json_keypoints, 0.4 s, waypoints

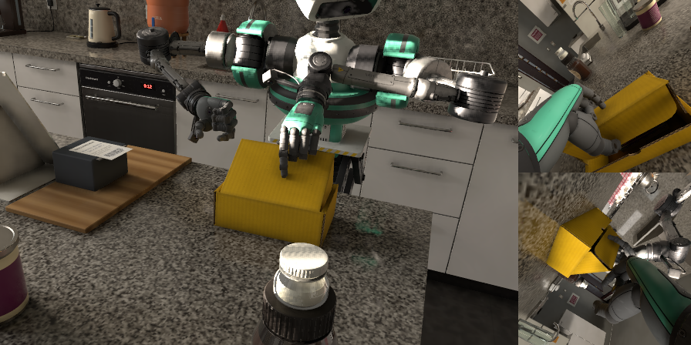R 487 -129 142, 98 19 -5, -19 98 -6, 16, tips 16 25 124, 15 69 125, 7 43 74, -10 40 66, -21 40 59. L 514 57 116, 19 2 -98, -98 -4 -19, 42, tips 16 -5 124, 15 -81 125, 6 -44 71, -10 -41 62, -22 -40 57. Base. Camera 1342 289 474, -86 -31 -40, -36 93 5
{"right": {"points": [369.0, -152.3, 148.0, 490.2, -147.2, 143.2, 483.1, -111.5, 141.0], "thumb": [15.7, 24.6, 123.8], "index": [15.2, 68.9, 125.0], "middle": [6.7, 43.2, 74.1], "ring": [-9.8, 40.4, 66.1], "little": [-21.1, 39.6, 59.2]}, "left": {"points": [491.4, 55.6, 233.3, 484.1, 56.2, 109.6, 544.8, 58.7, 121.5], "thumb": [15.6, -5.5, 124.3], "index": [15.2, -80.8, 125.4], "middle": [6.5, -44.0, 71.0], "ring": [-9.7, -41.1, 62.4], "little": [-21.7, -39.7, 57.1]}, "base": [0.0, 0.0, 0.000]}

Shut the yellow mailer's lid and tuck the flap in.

{"right": {"points": [388.6, -138.7, 142.8, 504.1, -175.5, 149.5, 508.8, -140.4, 159.9], "thumb": [15.7, 24.7, 123.8], "index": [15.8, 68.6, 125.0], "middle": [6.7, 43.3, 74.3], "ring": [-9.8, 40.4, 66.2], "little": [-21.7, 39.5, 58.6]}, "left": {"points": [472.0, 54.3, 214.9, 488.1, 56.8, 93.8, 532.1, 58.4, 108.5], "thumb": [16.1, -10.6, 124.4], "index": [15.2, -72.7, 124.3], "middle": [6.4, -43.9, 70.9], "ring": [-9.7, -41.2, 62.2], "little": [-21.0, -39.7, 56.6]}, "base": [0.1, 0.0, 0.000]}
